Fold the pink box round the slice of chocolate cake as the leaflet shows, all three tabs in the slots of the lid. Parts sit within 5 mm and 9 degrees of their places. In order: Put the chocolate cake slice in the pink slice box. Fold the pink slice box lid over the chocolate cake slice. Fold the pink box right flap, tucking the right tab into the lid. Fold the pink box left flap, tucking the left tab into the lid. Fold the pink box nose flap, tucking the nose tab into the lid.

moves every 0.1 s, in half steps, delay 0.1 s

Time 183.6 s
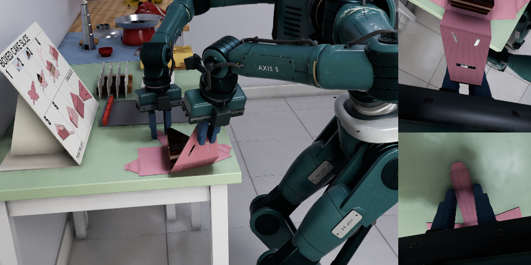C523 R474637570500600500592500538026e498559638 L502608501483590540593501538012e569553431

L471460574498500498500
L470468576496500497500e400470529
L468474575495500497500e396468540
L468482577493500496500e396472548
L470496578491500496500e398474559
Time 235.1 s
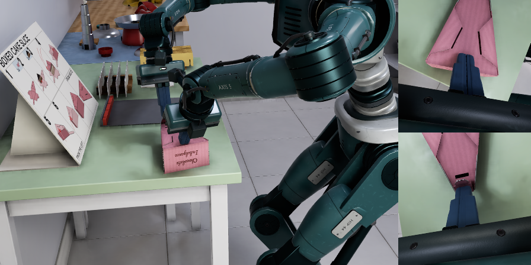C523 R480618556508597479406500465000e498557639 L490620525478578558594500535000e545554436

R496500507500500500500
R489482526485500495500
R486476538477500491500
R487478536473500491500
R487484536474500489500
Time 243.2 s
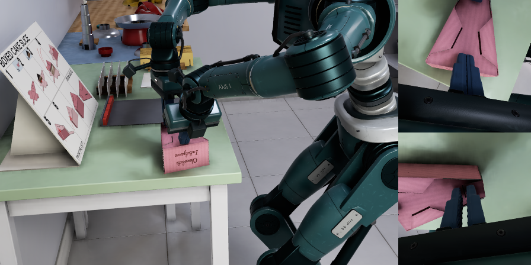C523 R482621552500600500466500594008e497556624 L490620525478578558594500535000e545553436

hold
hold
R500486500 L500486500
R499466504498500500540 L500468498496500497540
R496452520498500500540 L506454493492498498540
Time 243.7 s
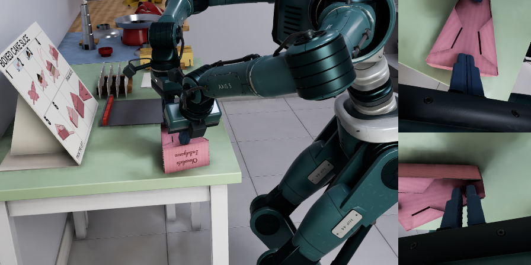C523 R482620551500600500466500594008e497556624 L490619525478578558594499535000e545553436

R496448538500500500540 L513450484487498495540
R495448556500500500540e505464554 L522450474477500491540e511490498
R494448568500500500532 L531450466470500488538e509474498
R493450574 L536452462468500487500
R493450574 L536450462468500487500
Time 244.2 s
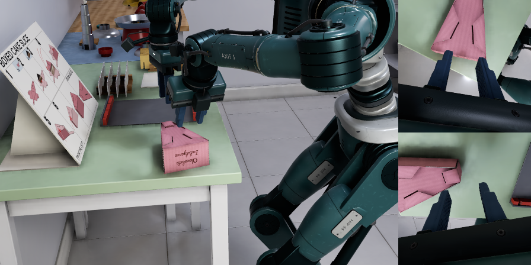C523 R480607563500600500466500594046e498548636 L495606520483588544593500536039e548549435

R491450574 L537452460466500487500
R494452570 L532454462468500487500
R497470544 L521470478479500492500
hold
hold
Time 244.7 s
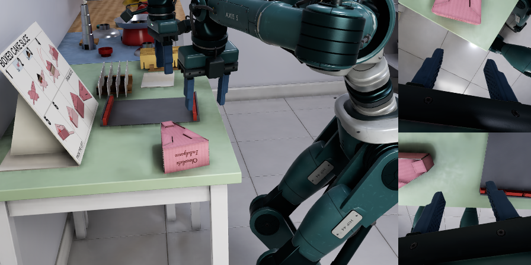C523 R479595581500600499466501594060e503542652 L504594511492598520593500536059e547543436

hold
hold
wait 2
L502500500
hold
hold
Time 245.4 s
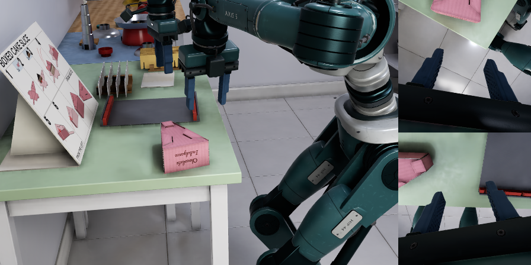C523 R479595581500600500466500594060e503542652 L504594511493598519593500536059e547542436

hold
hold
hold
hold
hold
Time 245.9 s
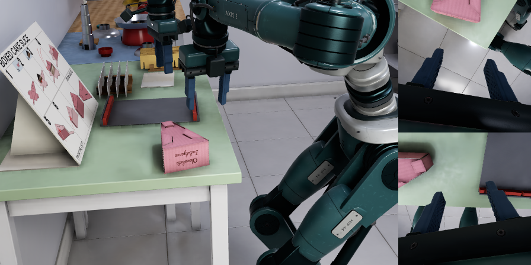C523 R479595581500600500466500594060e503542652 L504594511493598519593500536059e547542436

hold
hold
hold
hold
hold
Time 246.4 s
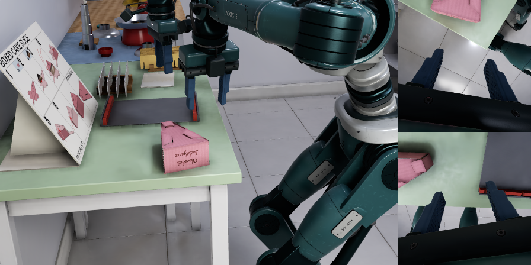C523 R479595581500600500466500594060e503542652 L504594511493598519593500536059e547542436

done
